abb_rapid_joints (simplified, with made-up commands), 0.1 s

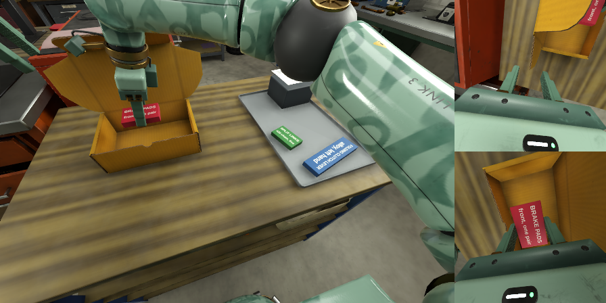R joints 121 -4 -95 56 138 -97 -2, 604 88 121, 6 20 -98, 100 2 6, 54. L joints 119 32 -69 54 132 -126 -23, 693 272 234, 24 -21 -95, -97 -1 -24, 45. Torso joints 172. Base. Head -16 50. Camera 220 -21 379, 62 -18 -77, -27 -96 0
T_ROB_R: MoveAbsJ [121.4,-4.2,-95.4,56.1,138.1,-97.1,-1.9], v10, fine, tool0;
T_ROB_R: g_MoveTo 53.9;
T_ROB_L: MoveAbsJ [119.3,31.9,-69.0,53.7,132.4,-125.5,-23.1], v10, fine, tool0;
T_ROB_L: g_MoveTo 45.1;
Set_torso [172.2];
Set_base [0.0,0.0,0.0];
Set_head [-16.0,49.9];

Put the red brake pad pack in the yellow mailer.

T_ROB_R: MoveAbsJ [117.3,-9.5,-95.8,50.1,133.7,-93.8,-4.1], v300, fine, tool0;
T_ROB_R: g_MoveTo 50.1;
Set_base [-0.1,0.2,0.0];
Set_head [-15.8,50.0];
